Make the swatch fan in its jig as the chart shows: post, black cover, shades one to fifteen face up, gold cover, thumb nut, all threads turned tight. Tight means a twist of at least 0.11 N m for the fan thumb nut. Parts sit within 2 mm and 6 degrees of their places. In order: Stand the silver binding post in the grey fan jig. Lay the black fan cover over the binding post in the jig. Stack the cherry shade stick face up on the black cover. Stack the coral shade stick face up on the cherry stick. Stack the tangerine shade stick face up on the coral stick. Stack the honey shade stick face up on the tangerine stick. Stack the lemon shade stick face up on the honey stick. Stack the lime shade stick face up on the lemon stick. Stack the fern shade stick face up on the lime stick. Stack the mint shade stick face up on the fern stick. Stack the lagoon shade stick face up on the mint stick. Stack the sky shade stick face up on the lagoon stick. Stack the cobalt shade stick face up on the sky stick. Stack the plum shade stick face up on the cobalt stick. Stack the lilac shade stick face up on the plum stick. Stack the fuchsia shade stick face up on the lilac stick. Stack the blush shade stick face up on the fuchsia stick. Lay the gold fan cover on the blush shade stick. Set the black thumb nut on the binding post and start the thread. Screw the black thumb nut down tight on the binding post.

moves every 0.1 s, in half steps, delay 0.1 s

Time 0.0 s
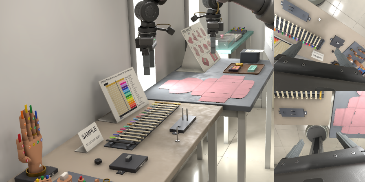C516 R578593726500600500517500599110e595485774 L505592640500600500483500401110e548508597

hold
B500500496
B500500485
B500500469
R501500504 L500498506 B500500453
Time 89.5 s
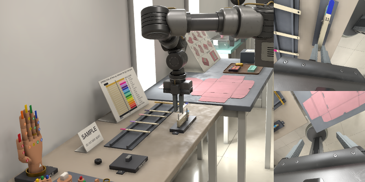C516 R613593758500600500561500579110e649485792 L534645672500600500591500459011e512546624

L500506500
hold
hold
L500502500
L500506500
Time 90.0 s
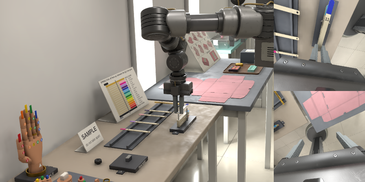C516 R612593758500600500561500579110e649485793 L534646672500600500591500459011e512547624

L500510500
L500510500
L500508500
hold
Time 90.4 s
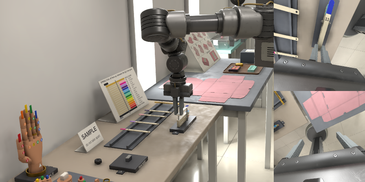C516 R612593758500600500561500579110e649485793 L533648672500600500591500459011e511548625

hold
hold
L500510500
L500520500
L502524499
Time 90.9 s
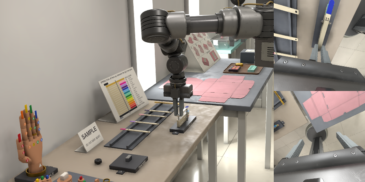C516 R612593758500600500561500579110e649485793 L533650672500600500591500459011e511549625

L500520500500500500510
L500512500
hold
hold
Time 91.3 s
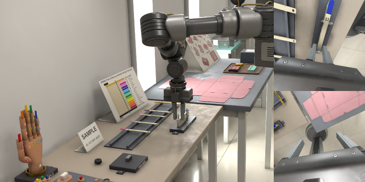C516 R612593758500600500561500579110e649485793 L534653672500600500591500459021e511552626

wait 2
L500486500500494500500
L500474500500484500500
L500462500500466500500
L500462506500448500500
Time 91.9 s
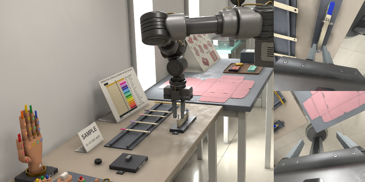C516 R612593758500600500561500579110e649485793 L533649672500600500594500466021e511549624

L495472531500440500500
L489486560500436500500e498488555
Re500500500 L484496584500432500500e498492580
L483500600500424500500e500496588
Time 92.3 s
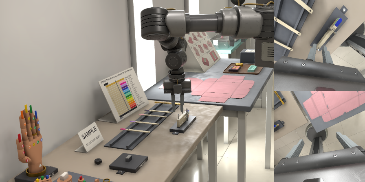C516 R612593758500600500561500579110e650485792 L532645680500600500600500508021e511546633

L484506603500420500500
L485520599500418500500
L485530593500418500500
L484540591500420500500
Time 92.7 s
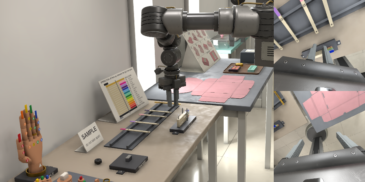C516 R612593758500600500561500579110e649484793 L529647700500600500581500559021e513550651

L485548580500426500500
L489550566501438502500
L493546538501462502500
L497536516
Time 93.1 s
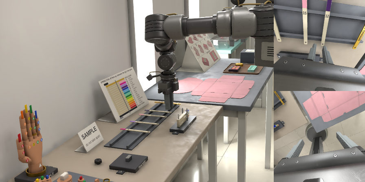C516 R612593758500600500561500579110e649484793 L526656715501600499544500590021e516559664

L499520503
hold
hold
hold
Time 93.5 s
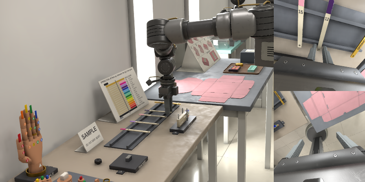C516 R612593758500600500561500579110e649484793 L526660716500600500542500591021e517561664

L499500498500500500479
L499500498
hold
hold
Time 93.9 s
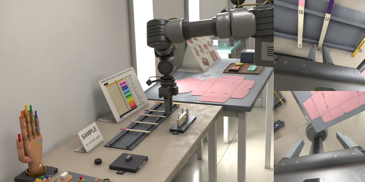C516 R612593758500600500561500579110e649484793 L526660716500600500542500591014e517561664

hold
hold
L500490500500502500500
L501472496500506500500
L502456480500524500500
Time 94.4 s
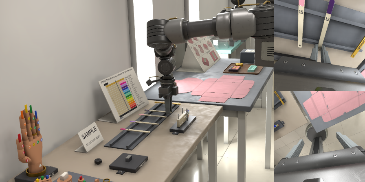C516 R612593758500600500561500579110e649484793 L526659716500600500542500591011e516560664

Re502500499 L508450458500552500500e486450460
L511452436500574500500e481448445
L514454424500584500500e484452436
L514462418500584500500e487458431
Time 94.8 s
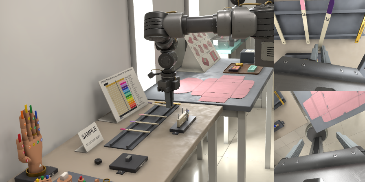C516 R613593758500600500561500579110e649485792 L527649707500600500573500568011e513550653

L516472416499584498500
L515482414499584498500
L514494412499584498500
L515498414500582500500
